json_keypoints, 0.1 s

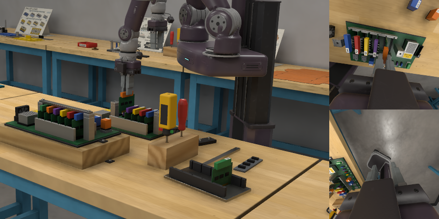R 157 -478 1127, 0 0 -100, -75 -66 0, 40. L 356 -34 1007, 1 1 -100, 66 -75 0, 11. Base. Camera 624 1849 1415, -21 -95 -24, -98 21 4
{"right": {"points": [156.2, -477.9, 1247.4, 179.0, -458.0, 1127.5, 134.2, -497.5, 1127.3]}, "left": {"points": [354.9, -34.9, 1126.8, 366.3, -45.5, 1006.8, 345.9, -22.3, 1006.8]}, "base": [0.0, 0.0, 0.000]}

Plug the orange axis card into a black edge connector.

{"right": {"points": [156.3, -477.4, 1248.4, 179.1, -457.5, 1128.5, 134.3, -497.0, 1128.3]}, "left": {"points": [356.4, -33.2, 1116.7, 362.9, -40.5, 996.7, 349.7, -25.5, 996.8]}, "base": [0.0, -0.1, 0.000]}
